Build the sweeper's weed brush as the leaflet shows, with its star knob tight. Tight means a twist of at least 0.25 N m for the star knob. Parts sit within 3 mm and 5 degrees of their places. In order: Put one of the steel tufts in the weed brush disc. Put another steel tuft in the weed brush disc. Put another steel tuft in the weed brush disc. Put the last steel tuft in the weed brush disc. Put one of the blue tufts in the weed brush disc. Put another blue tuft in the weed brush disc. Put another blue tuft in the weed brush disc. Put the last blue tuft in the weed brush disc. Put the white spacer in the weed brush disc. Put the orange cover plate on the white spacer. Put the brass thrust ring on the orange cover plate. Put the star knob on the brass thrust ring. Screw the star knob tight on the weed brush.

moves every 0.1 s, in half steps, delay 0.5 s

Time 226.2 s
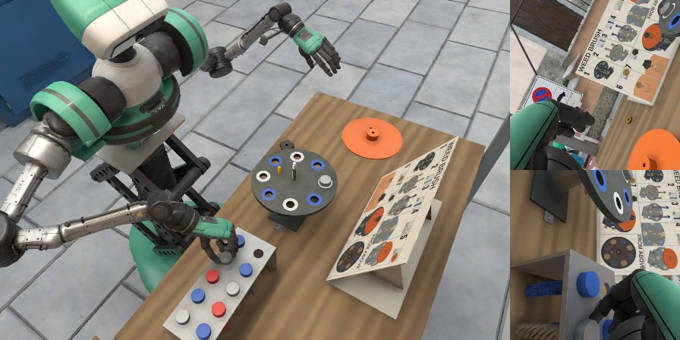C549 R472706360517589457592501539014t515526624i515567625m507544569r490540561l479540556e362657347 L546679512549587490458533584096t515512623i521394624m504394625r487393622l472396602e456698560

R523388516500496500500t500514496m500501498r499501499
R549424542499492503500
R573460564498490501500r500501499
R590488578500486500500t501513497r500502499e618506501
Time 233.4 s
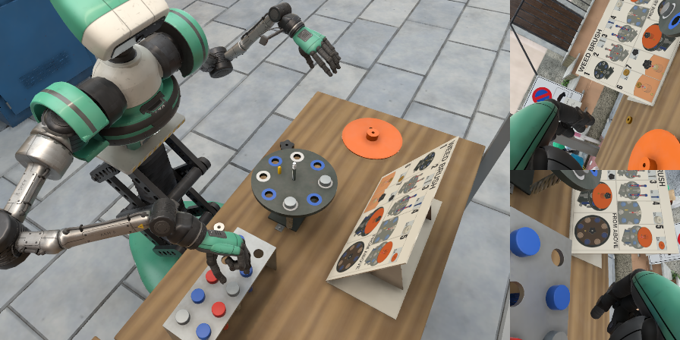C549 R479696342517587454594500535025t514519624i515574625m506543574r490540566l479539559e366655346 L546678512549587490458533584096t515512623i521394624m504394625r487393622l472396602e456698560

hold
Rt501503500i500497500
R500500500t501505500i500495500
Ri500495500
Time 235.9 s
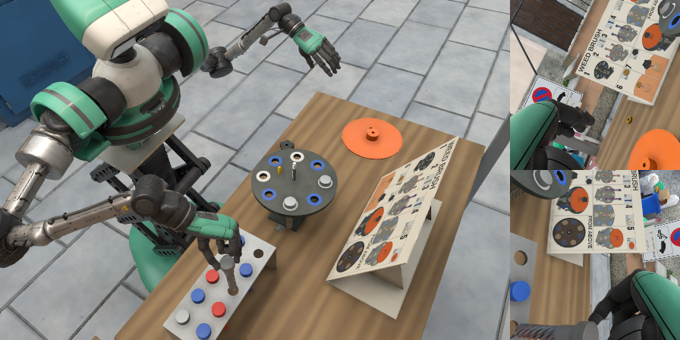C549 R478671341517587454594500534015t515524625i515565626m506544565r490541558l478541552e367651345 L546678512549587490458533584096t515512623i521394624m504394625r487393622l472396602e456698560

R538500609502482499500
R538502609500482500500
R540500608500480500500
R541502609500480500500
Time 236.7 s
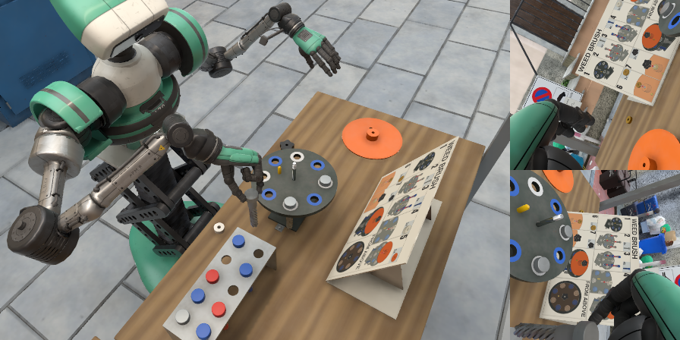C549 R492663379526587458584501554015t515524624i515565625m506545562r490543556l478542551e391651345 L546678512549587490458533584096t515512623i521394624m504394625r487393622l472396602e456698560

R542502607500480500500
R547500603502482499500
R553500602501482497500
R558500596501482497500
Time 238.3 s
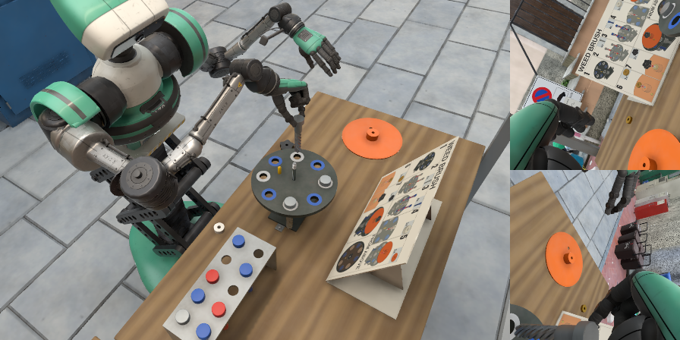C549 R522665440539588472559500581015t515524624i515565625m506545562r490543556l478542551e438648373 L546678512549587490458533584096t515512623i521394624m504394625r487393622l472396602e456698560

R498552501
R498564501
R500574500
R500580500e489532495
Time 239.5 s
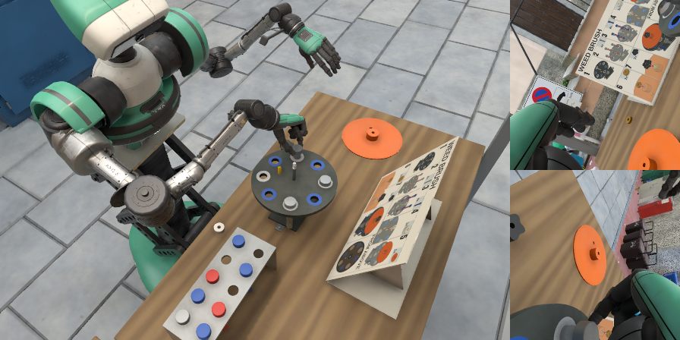C549 R522696440539588472559500581015t515524624i515565625m506545562r490543556l478542551e435662372 L546679512549587490458533584096t515512623i521394624m504394625r487393622l472396602e456698560

Rt501512497i502490497
Rt500504499i500496499
Rt500499500i500501500
Rt500499500i500501500
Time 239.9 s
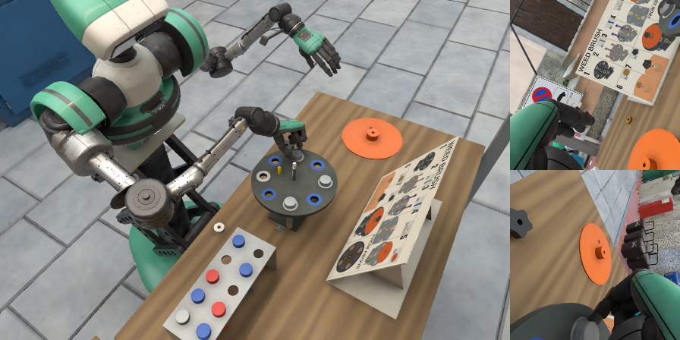C549 R522700440539588471559500581015t515524624i515565625m506545562r490543556l478542551e434665372 L546678512549587490458533584096t515512623i521394624m504394625r487393622l472396602e456698560

Rt500498500i500501500
R500500500t500498500i500502500
Rt500495500i500507500m500499502r500499501l500499501
Rt500496500m500499506r500497503l500500503
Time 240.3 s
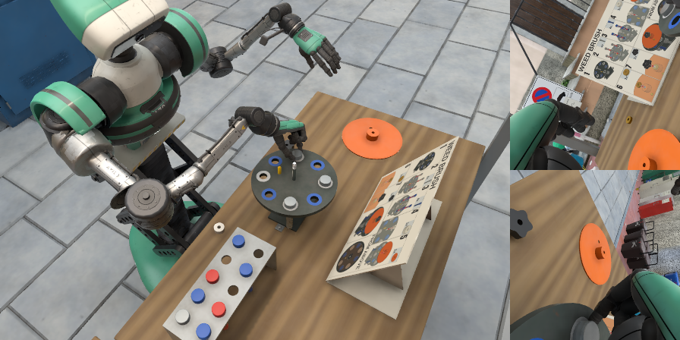C549 R522700440539588472559500581017t515524624i515566626m506545562r490543556l478542551e434665372 L546678512549587490458533584096t515512623i521394624m504394625r487393622l472396602e456698560

Rt500498500m500499508r500498506l500499504
Rm500499507l501497504
R500494500t500501500m500500505r500500503l501498504
R500474500m500500503r500500502l501499504
R500448500m500500502r500500502l500500502
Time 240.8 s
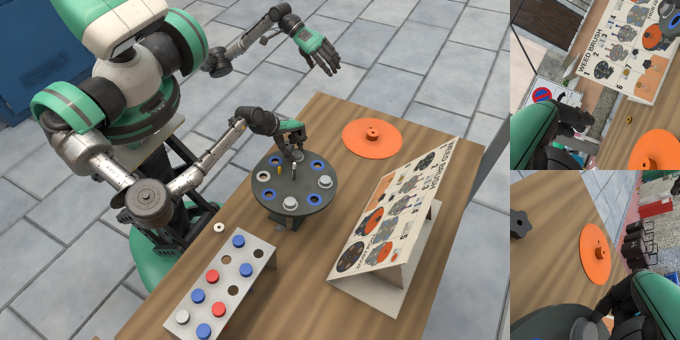C549 R522700440539588472559500581022t515521624i515570626m506545563r490542556l478542551e434665372 L546678512549587490458533584096t515512623i521394624m504394625r487393622l472396602e456698560

R498418497r500500502l500500502
R491404487498502501500r500500502
R476412461500506500500m500501501r500500502
R459438434500512500500
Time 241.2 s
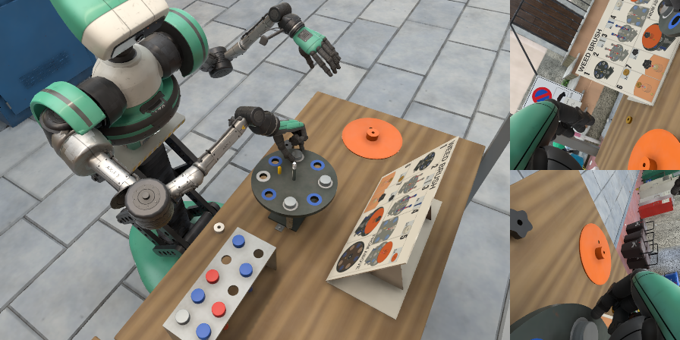C549 R522700440539588472559500581025t515519624i515574626m506543572r490540562l478539556e434665372 L546678512549587490458533584096t515512623i521394624m504394625r487393622l472396602e456698560

R446468414500516500500e440486439
R440488405500516500500e429492436
R441498403501516502500
R439502404501518502500
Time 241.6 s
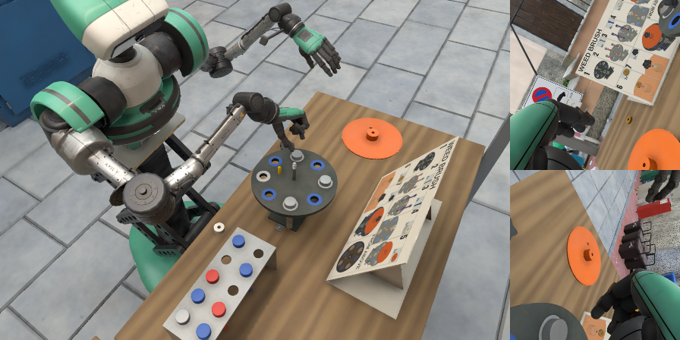C549 R522686439539587471559500581024t515519624i515574626m506543573r490540565l478539559e436659371 L546678512549587490458533584096t515512623i521394624m504394625r487393622l472396602e456698560

R439504404501518502500 L500498500
R438508402499518503500
R439508401499518503500
R441512403501518502500
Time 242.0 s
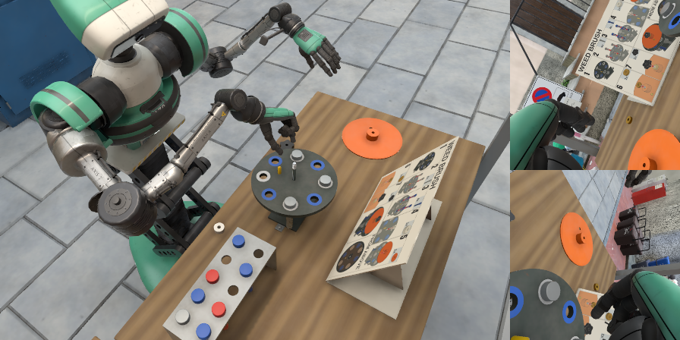C549 R512677424537587468566499575025t515519624i515575626m506544574r490540566l478539560e425655360 L546678512549587490458533584096t515512623i521394624m504394625r487393622l472396602e456698560

R442514404501518502500e395492476
R440518405501516502500e394486484
R440518405501516502500
R440520405501518502500
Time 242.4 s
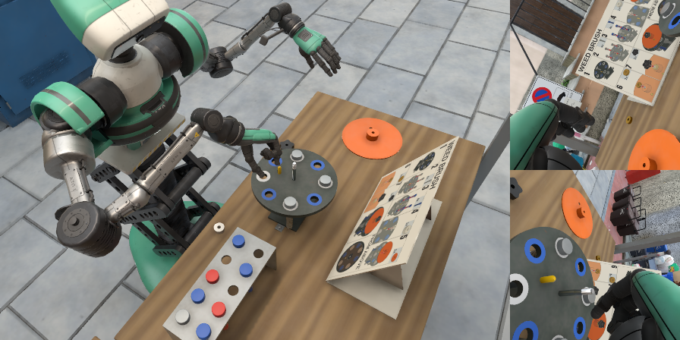C549 R501678407533588465573499568025t515519624i515575626m506544574r490540566l478539560e407657350 L546678512549587490458533584096t515512623i521394624m504394625r487393622l472396602e456698560

R442520404501518502500
R443522406501518502500
R443522406501518502500
R442520404501518502500
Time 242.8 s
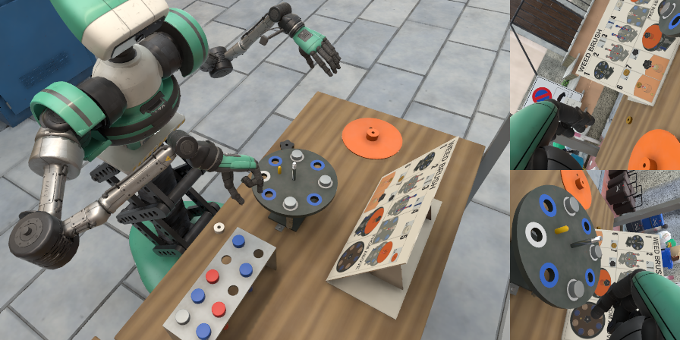C549 R488680385528588462582499557025t515519624i515575626m506544574r490540566l478539560e387655345 L546678512549587490458533584096t515512623i521394624m504394625r487393622l472396602e456698560

R442520404501518502500
R442522404501516502500
R443522406501516502500
R442522404501518502500
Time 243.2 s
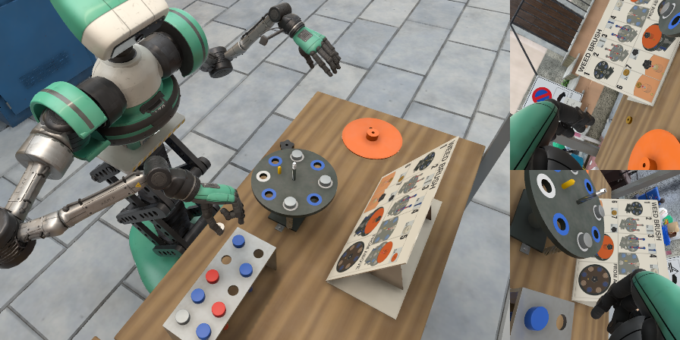C549 R476685366523589459588499547025t515519624i515575626m506544574r490540566l478539560e366652345 L546678512549587490458533584096t515512623i521394624m504394625r487393622l472396602e456698560

R442524409500518500500
R448532417500516500500
R464546442500510500500
R481558467
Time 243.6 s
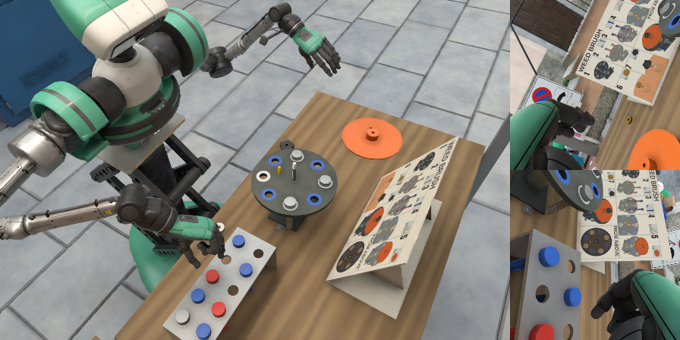C549 R464689347517589458593499537025t515519624i515575626m506544574r490540566l478539560e350647350 L546678512549587490458533584096t515512623i521394624m504394625r487393622l472396602e456698560

R492558488500502500500
R499548498
R499528503
hold
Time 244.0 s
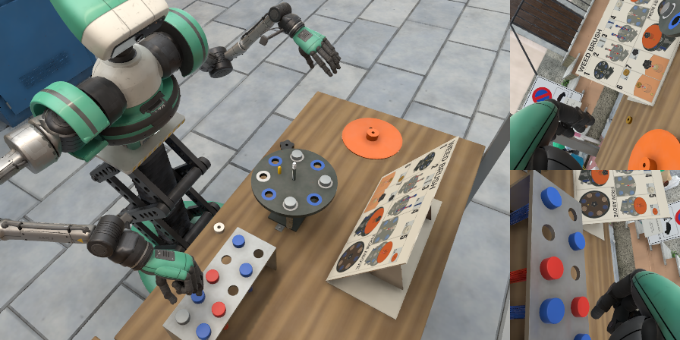C549 R452694329512589456597499525025t515519624i515575626m506544574r490540566l478539560e341642355 L546678512549587490458533584096t515512623i521394624m504394625r487393622l472396602e456698560

hold
R500500500
hold
hold
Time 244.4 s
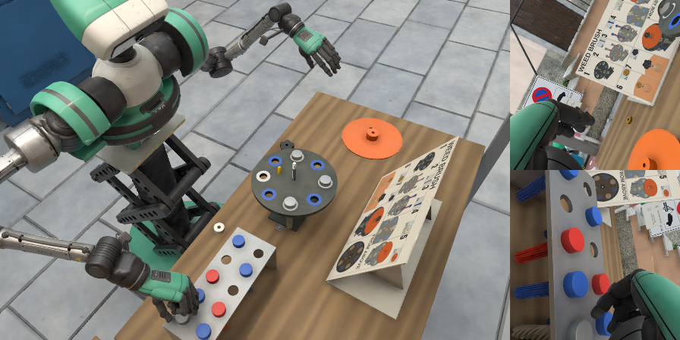C549 R450705325511589457597499523025t515519624i515575626m506544574r490540566l478539560e341642355 L546678512549587490458533584096t515512623i521394624m504394625r487393622l472396602e456698560

hold
hold
R502502499
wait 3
Rt501505500i500494500
hold
Rt500505500i500494500
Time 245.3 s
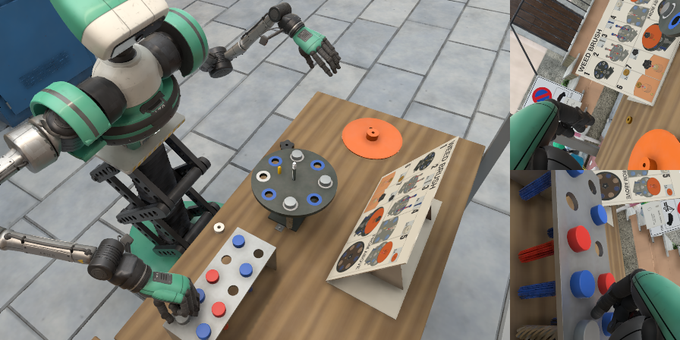C549 R450706325511589456597499523025t515519624i515574626m506544574r490540566l478539560e342643355 L546678512549587490458533584096t515512623i521394624m504394625r487393622l472396602e456698560

Rt500505500i500493500
Rt501500500i500493500
Ri501492500
Rt501506499i501493498m500500499
Rt501513497i502490496m500500497r500501498l501500498
Rt501518495i502487495r500500497
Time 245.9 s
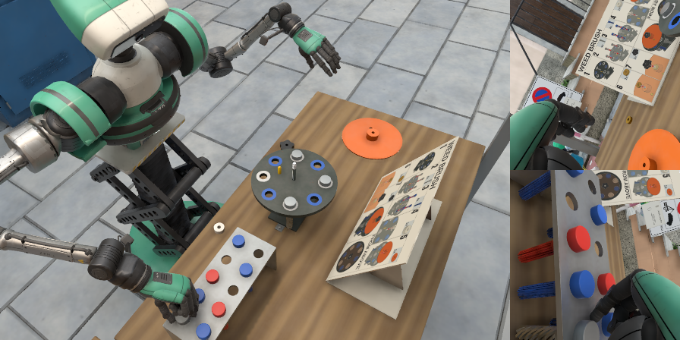C549 R450706325511589456597499523019t515523624i515570626m506544574r490540566l478539560e342643355 L546678512549587490458533584096t515512623i521394624m504394625r487393622l472396602e456698560

Rt501517496m500500497r500500497l501500497
R500486500i502486496m500500497r500500497
R500462500t501514497m500500497r500500497l501500497
R502430499t501515496m500500497r500500497
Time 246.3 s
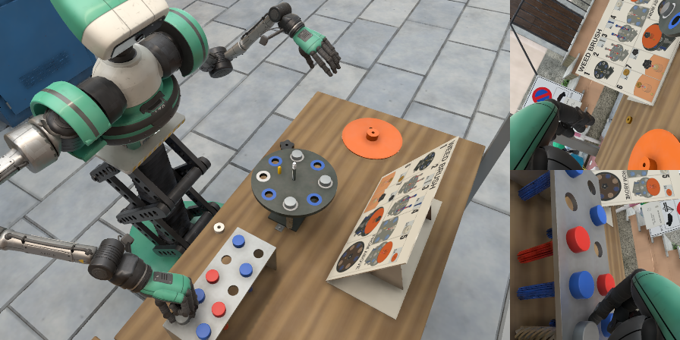C549 R450706325511589456597499523017t515523625i515565626m506544574r490540566l478539560e342643355 L546678512549587490458533584096t515512623i521394624m504394625r487393622l472396602e456698560

R500402500t502513497i502488497m500500497r500500497l500500498e490498507
R500386500t502515497i502487497m500500497r500501497l500500498
R500382500i502486496m500500497l500501498
R503384501m500500497r500501498l500501498
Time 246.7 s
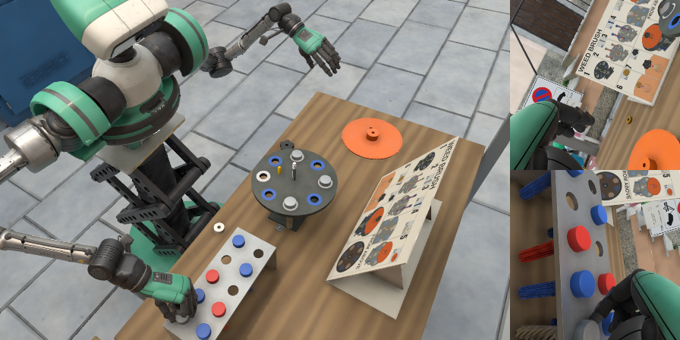C549 R450706325511589457597500523015t515525624i515565625m506544570r490540562l479539557e342643355 L546678512549587490458533584096t515512623i521394624m504394625r487393622l472396602e456698560

R504384507t500514496
R514400529499496503500
R530430559499490503500m500501499r499501499l500501499
R543462587500484500500
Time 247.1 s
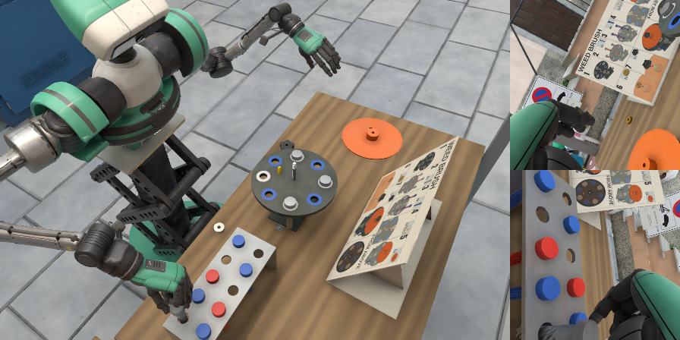C549 R450692325511589456597499523015t515525624i515566625m507544567r490540559l479539554e340642356 L546678512549587490458533584096t515512623i521394624m504394625r487393622l472396602e456699560

R549484600500482500500
R548498605500482500500r500502499l500501500
R548502605500482500500
R548502605502480499500e562510478
